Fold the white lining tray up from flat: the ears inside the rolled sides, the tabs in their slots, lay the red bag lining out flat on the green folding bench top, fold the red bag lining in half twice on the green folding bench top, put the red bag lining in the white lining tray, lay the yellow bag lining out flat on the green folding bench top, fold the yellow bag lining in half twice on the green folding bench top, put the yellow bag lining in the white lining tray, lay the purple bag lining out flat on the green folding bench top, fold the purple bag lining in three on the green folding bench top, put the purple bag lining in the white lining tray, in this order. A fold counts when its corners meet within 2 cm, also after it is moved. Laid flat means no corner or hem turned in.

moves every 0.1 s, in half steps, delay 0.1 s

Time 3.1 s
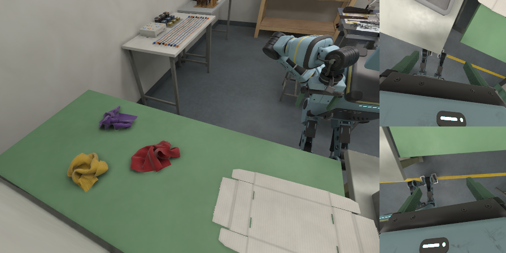C547 R626629392500600500403500526110e600592463 L693619354500600500404500526110e765591352

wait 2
B501497500
B503494499
B504491498
B505489498
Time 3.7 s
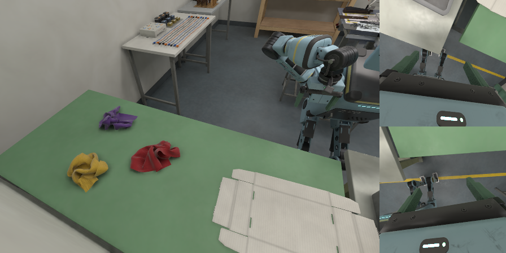C547 R624629392500600500404500526110e598592463 L690619354500600500404500527110e763591352

B506486498
B508484497
B509481496
B510478496
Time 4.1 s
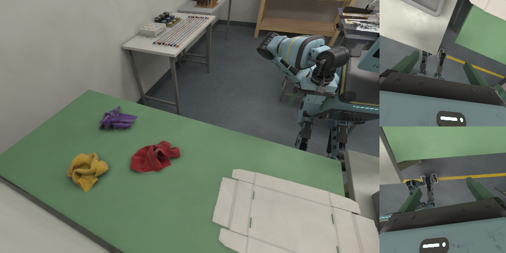C547 R616629392500600500404500527110e590592463 L682619353500600500404500527110e755591350

B511476496
B512474496
B513472495
B514470495
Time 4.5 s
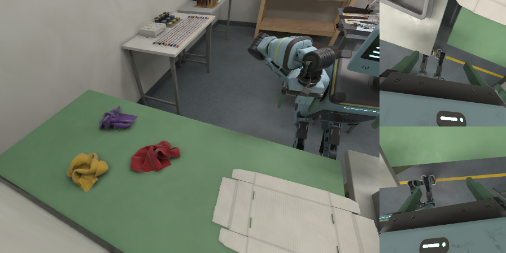C547 R605629391500600500404500528110e582592463 L671619352500600500404500528110e745591349

B515468495
B516466494
B516465494
B516463494
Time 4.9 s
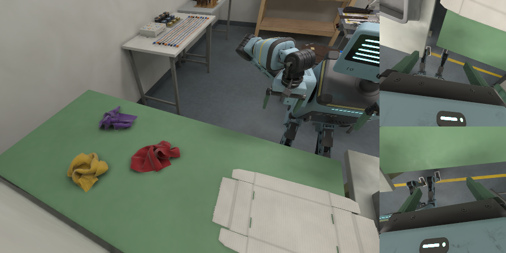C547 R589629391500600500405500530110e567592462 L654619350500600500405500530110e729591346

B517462494
B518462493
B518461493
B518460493
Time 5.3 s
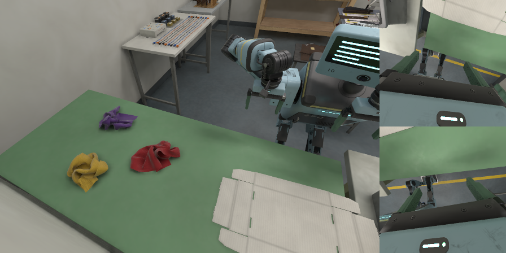C547 R570629391500600500405500532110e550592463 L634619349500600500405500532110e709591343

B518460493
B519460493
B519460493
B519459493
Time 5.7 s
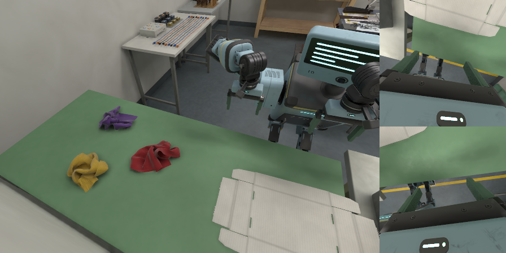C547 R547629391500600500406500534110e527592464 L610619347500600500406500534110e683591340

B518460493
B517461494
B517462494
B517463493
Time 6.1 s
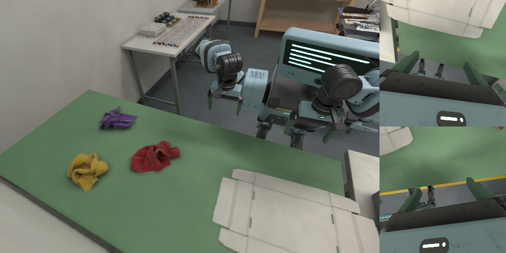C547 R527629392500600500407500536110e508592465 L590619347500600500407500536110e662591338

B517464493
B516465494
B515467495
B515468495
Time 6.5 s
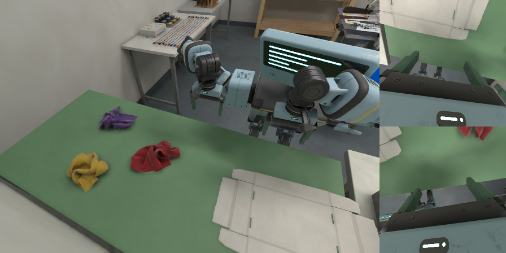C547 R510629393500600500407500537110e492592466 L571619347500600500407500538110e643591337

B514470495
B513472495
B512475495
B511477496
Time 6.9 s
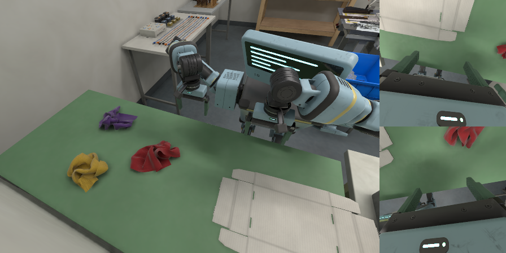C547 R497629394500600500408500539110e482592467 L558619347500600500408500539110e632591336

B509479497
B508481497
B507484497
B506487497
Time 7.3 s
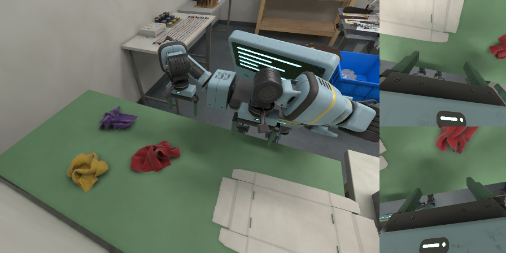C547 R486629395500600500408500540110e470592468 L546619347500600500408500540110e618591335

B505489498
B504492499
B503495499
hold
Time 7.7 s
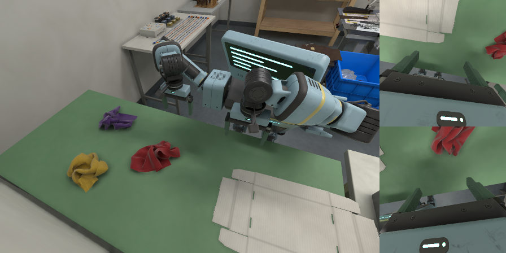C547 R482629395500600500408500540110e467592469 L542619347500600500409500540110e614591335

hold
hold
hold
hold
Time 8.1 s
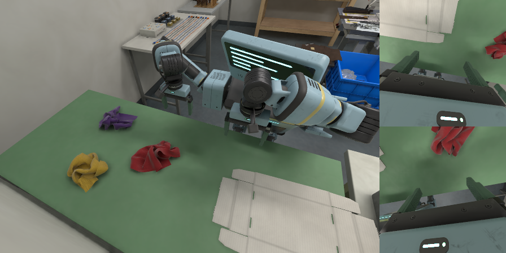C547 R482629395500600500408500540110e467592469 L542619347500600500409500540110e614591335

hold
R501492501e503492503 L501492501e495506494
R501478501e507474504 L501476501e486508488
R501460501e508456506 L500462503e480500491
R500450500e510448505 L501452501e482488498
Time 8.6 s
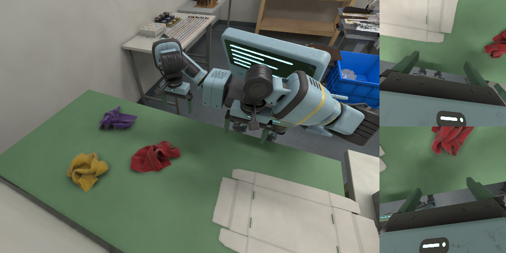C547 R482624395500600500408500540110e468587470 L542614348500600500409500541110e611592333

R500446500499500501500e513448505 L500446500e484478504
R500456500e508454503 L500456500e491472505
R500462500e506458503 L500462500e498466504
R499462499e504458502 L500464497e501462507
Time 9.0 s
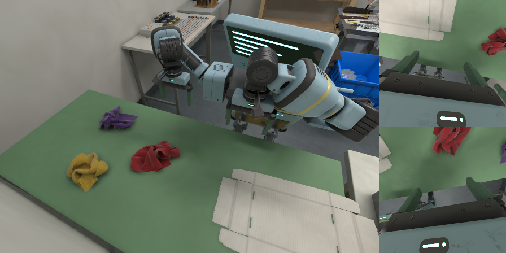C547 R482614396499600499408500540110e470576470 L542604348500600500409500540110e609586334

R499462499e506456500 L499462499e501462507
R500470500501500499500e503460500 L499472499e503466503
R499486499e499474499 L499486499e503480497
L500498497
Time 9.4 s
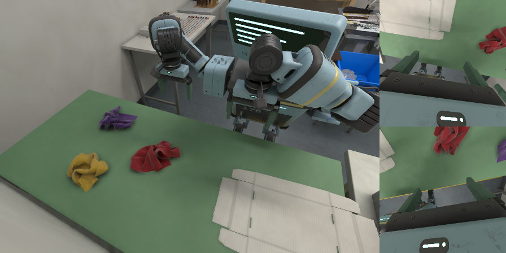C547 R482608395500600500408500540110e470568470 L542598347500600500409500540110e610579335

hold
hold
hold
hold
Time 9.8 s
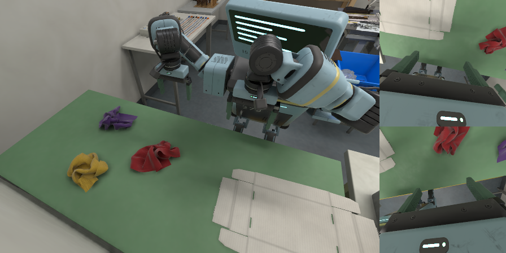C547 R482608395500600500408500540110e470568470 L542598347500600500409500540110e610579335

L499500501
L497500503501500501500
L494502508506500503500
L493502513508500506500e503500497
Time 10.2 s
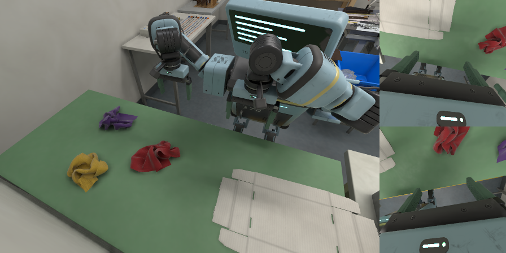C547 R482608395500600500408500540110e470568470 L541598348499600501409499540110e610579335

L490502518513500507500e506498497
L488500522514498509500e507500496
L485500528518498510500e506502495
L482500533522498512500e507504493
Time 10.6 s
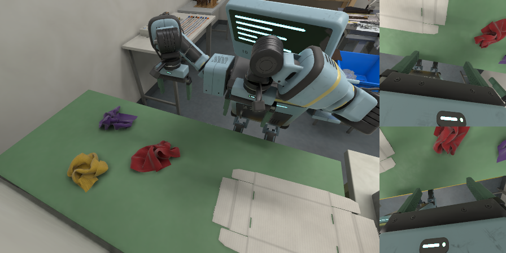C547 R482608395500600500408500540110e470568470 L539599353493599512409489539110e611579334

L479498539525498515500e506506492
L478494543528496515500e509506492
L477488546534494515500e512504492
L477482549536494515500e513506490
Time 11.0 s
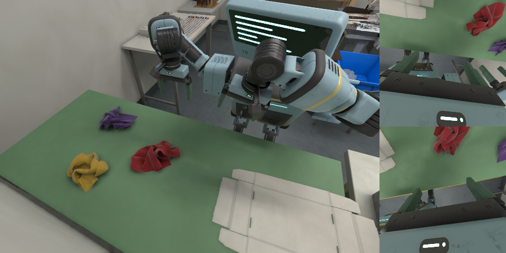C547 R482608395500600500408500540110e470568470 L534598362482593532410471532110e613580332

L477474552541492517500e512506489
L476468553545490515500e513510488
L476460553549486514500e513510488
L476450550552484511500e516510488
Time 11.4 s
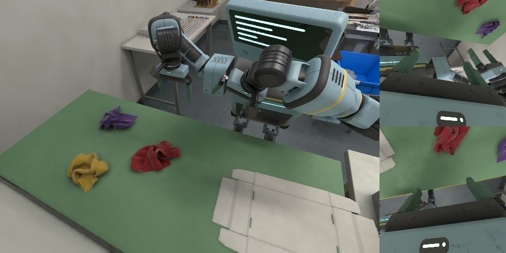C547 R482608395500600500408500540110e470568470 L530592372471579554412456516110e615582331

L477440546555482511500e517510486
L478434535558480509500e517510486
L478428526563480506500e517512486
L476420515566476503500e517512486
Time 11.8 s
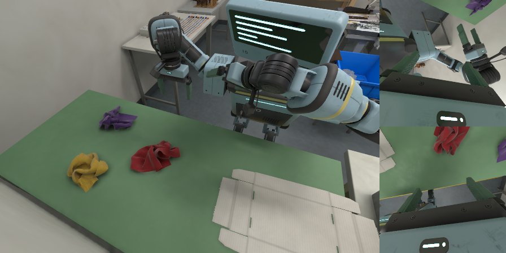C547 R482608395500600500408500540110e470568470 L524577382455543578416451479110e619584327

L476418501568474499500e519516485
L475416485571474496500e519518485
L474420467574472494500e522516485
L472426450574470491500e520514486
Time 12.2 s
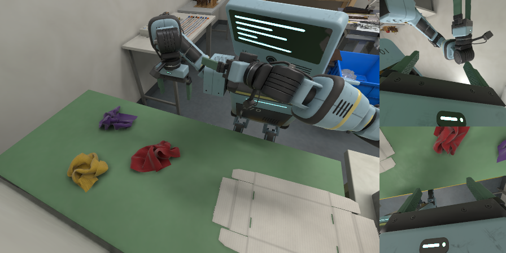C547 R482608395500600500408500540110e470568470 L519561380442508581421470446110e622586325

L471436431575468487500e523514487
L469448414575466484500e520518486
L470464396574464482500e522522485
L472480380573462481500e523520487
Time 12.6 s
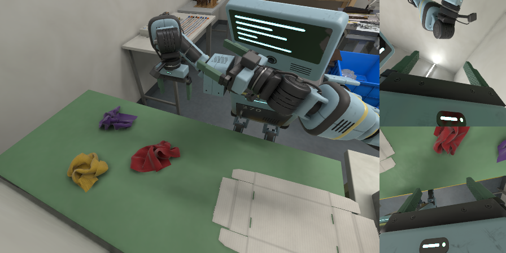C547 R482608395500600500408500540110e470568470 L512548361421473554440522423110e628590322

L477498368571460479500e524516488
L483518362570460478500
L490540361569460477500
L498560364566460474500e522524488
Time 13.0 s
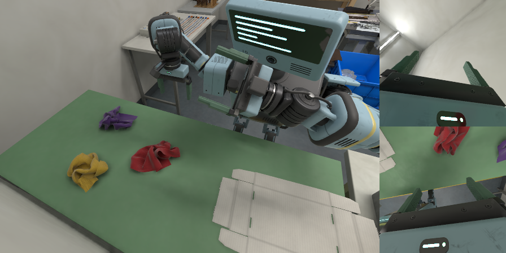C547 R482608395500600500408500540110e470568470 L508551332405470513469569434110e633594319

L508578371563460471500e522526488
L517594384563462468500e521520491
L526606399562464466500e523518492
L535616409560466465500e523520492
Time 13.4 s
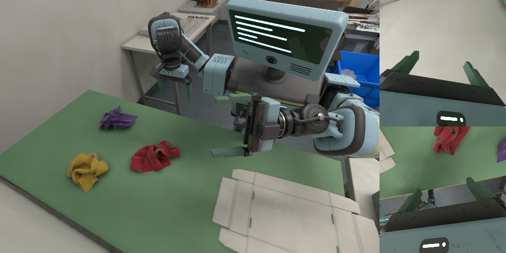C547 R482608395500600500408500540110e470568470 L511570307403495477503595470110e638599317

L545624422559468463500e523522492
L556632434556468461500e521518494
L565632444553468461500e523514495
L574634450553466461500e520518495
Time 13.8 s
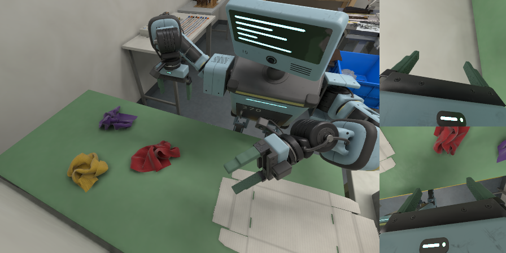C547 R482608395500600500408500540110e470568470 L523598292415535461532594515110e643603316

L582630458551466460500e520522495
L587624467548466463500
L593616476545466463500
L592606487542470463500
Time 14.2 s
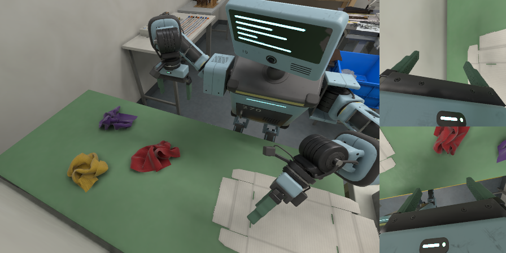C547 R482608395500600500408500540110e470568470 L541625285440570462545570556110e648608315

L592594496539472466500
L589584504535472467500
L587574508533474468500
L580562512532478470500e513518499
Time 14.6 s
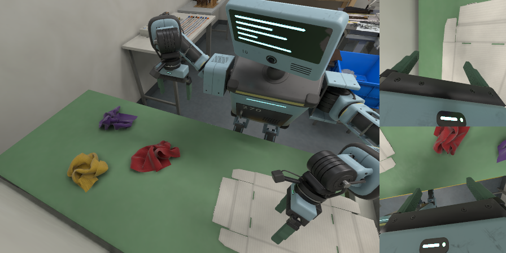C547 R482608395500600500408500540110e470568470 L558641284463589472545543578110e652611314

L575554515528480471500e513522499
L566544517523484475500
L560536517520486478500
L553528516519486479500
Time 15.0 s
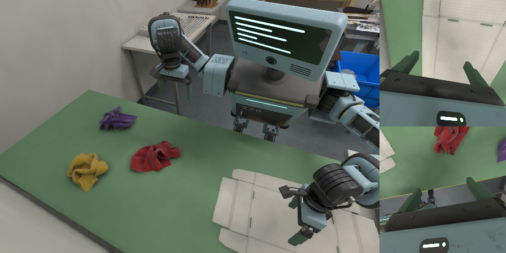C547 R482608395500600500408500540110e470569470 L574652288484598487540518590110e655615314

L546522514516488482500
L538516514513492485500
L529514511509494489500
L521510508506496492500
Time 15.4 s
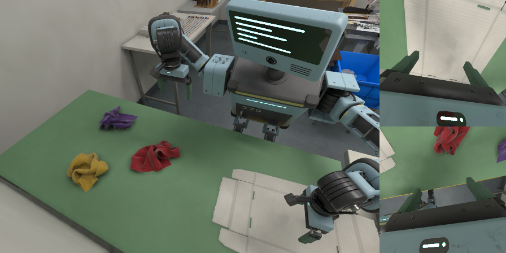C547 R482608395500600500408500540110e470569470 L584657291497600498533503594110e658616315

L513506505504498493500
hold
L500500500
hold
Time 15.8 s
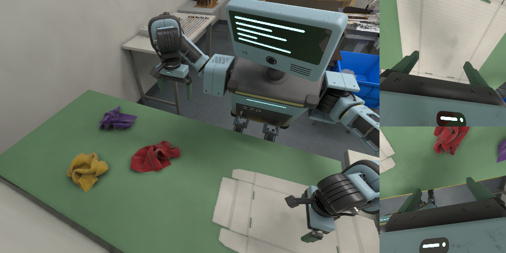C547 R482608395500600500408500540110e470569470 L585658291500600500533500595110e658616315

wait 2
R499500501
R496502504499500499500
R490506510497500497500
R485510514497500494500e491518520
R481514518496500493500e489524527
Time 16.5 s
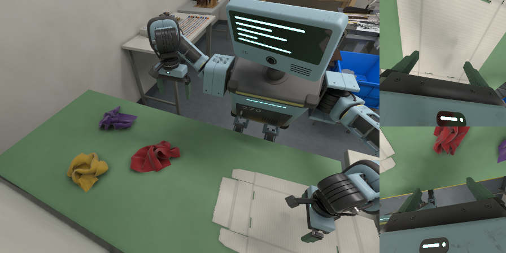C547 R480609397502600498408503540110e469571473 L585658291500600500533500595110e658616315

R480516519493500493500e485534528
R478522521493498490500e481544529
R480526522493496490500e478552529
R481532521492496488500e477560528
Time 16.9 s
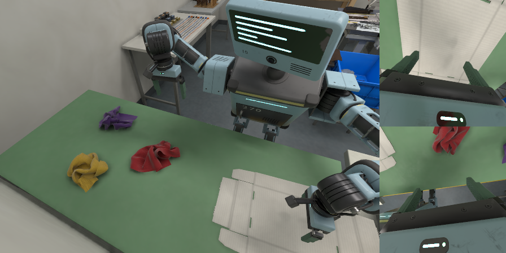C547 R476613401509599494409510539110e466578477 L585658291500600500533500595110e658616315

R484538515492492486500e475566523
R490544510491488484500e474572516
R496548504492486486500e471578508
R503550497491482484500e470584498
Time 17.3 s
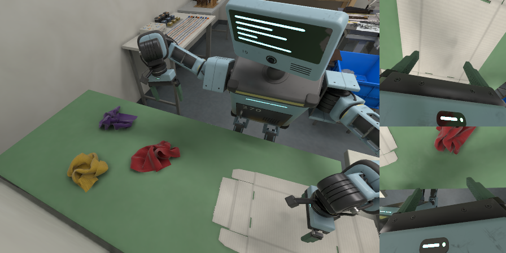C547 R473623404521597488408524530110e459597483 L585658291500600500533500595110e658616315

R513552488489478486500e472582485
R522550479489472488500e471584472
R532548473489468488500e470580460
R541546464490464490500e472580447
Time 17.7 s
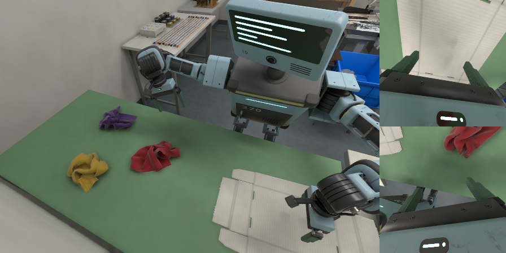C547 R478633400534593486407535509110e453614477 L585658291500600500533500595110e658616315

R549540459490460493500e474570431
R558534454489456497500e478560422
R565526452489454500500e483548412
R569520454489454503500e489536403
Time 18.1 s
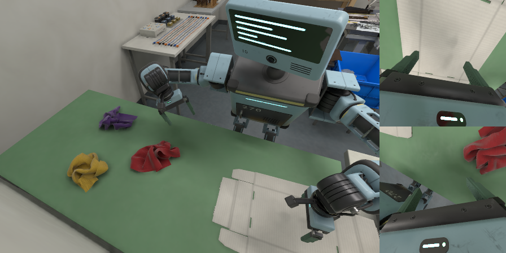C547 R490641390541591490410538477110e448628460 L585658291501600500533500595110e658616315

R572514457490452507500e493520402
R572510462490452510500e499508402
R573508467490452512500e503498404
R570506472490454515500e508488407
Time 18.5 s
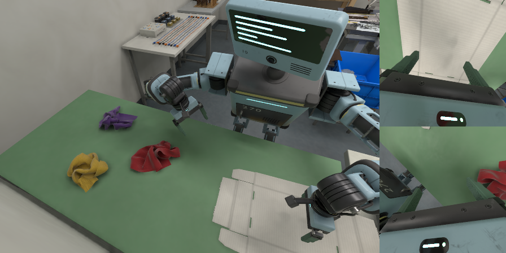C547 R505644382536593498423529444110e448630439 L585658291500600500533500595110e658616315

R563504476491456520500e514478407
R557502482494458520500e517470416
R553502486494460520500e521464423
R546502490494464520500e522464433
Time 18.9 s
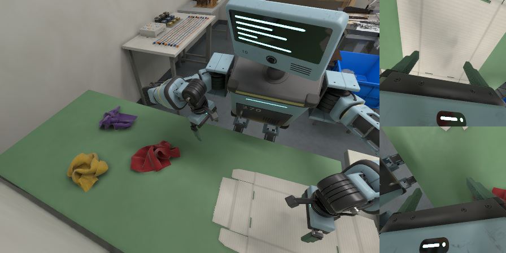C547 R518644378522597502442515420110e451624420 L585658291500600500533500595110e658616315

R540502493494468520500e523466440
R533502494495472518500e524468447
R526504495495476518500e521466458
R520502498495480515500e521468467
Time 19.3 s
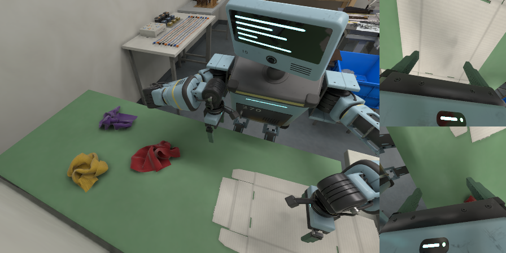C547 R525645377509600502457506410110e455619411 L585658291500600500533500595110e658616315

R514502500497484511500e515476478
R510502499498490510500e510484482
R507502499500494506500e507490487
R503500500500496503500
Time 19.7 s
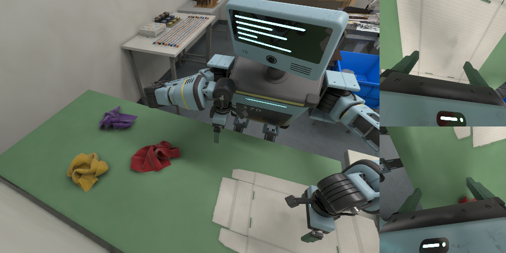C547 R528645377500600500467500406110e459613405 L585658291500600500533500595110e658616315

hold
hold
hold
R514506492e503488492 L500516500
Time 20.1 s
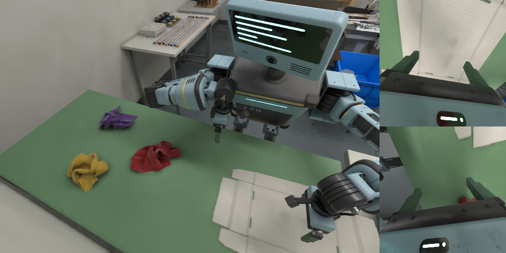C547 R528645377500600500468500405110e459612404 L585658291500600500533500594110e658616315

R530514482e519478476 L500536500
R553526469e534486451 L501564501
R573534458e553500428 L501582501
R588542450e567512417 L503586500501498501500e501526499
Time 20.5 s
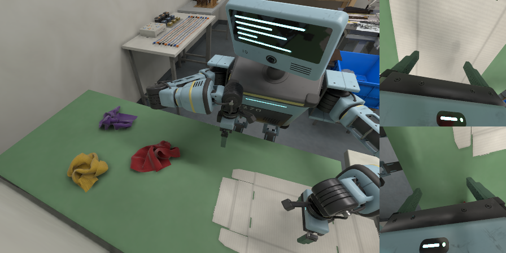C547 R538650371500600500468500405110e467610395 L585670292500600500533500595110e659621315

R592544449e576516420 L501574501e504538502
R595544449e583516425 L497550503499500501500
R592544449e581518434 L491536508
R585542453 L478518518
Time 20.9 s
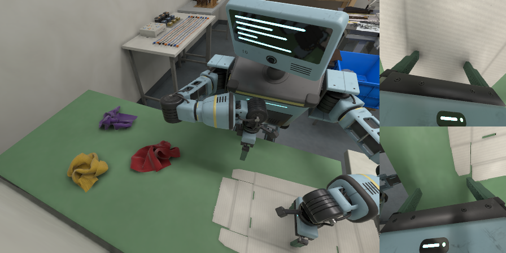C547 R558660360500600501468500405110e484613378 L585681292499600499532501595110e659627315

R572536460 L467518532
R549524470 L452518545
R526512481 L442518552
R509504492499502499500 L439518555
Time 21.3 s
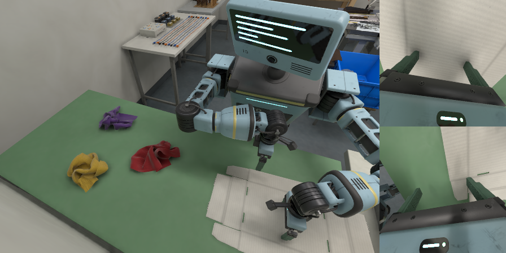C547 R570665354500600500468500405110e495616372 L576681300500600500532500595110e652628314

L440518553
R499500499 L440516556
L442516555e446504501
L446516551
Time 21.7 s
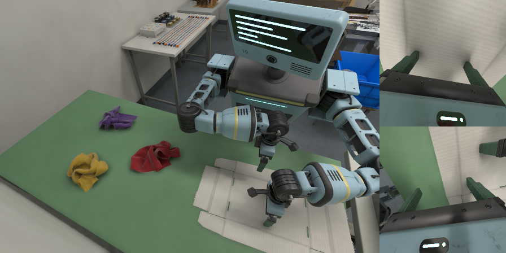C547 R570665354500600500467500406110e495617372 L564681310500600500532500595110e641628314

L453514544
L467504532
L480488516
L486466497
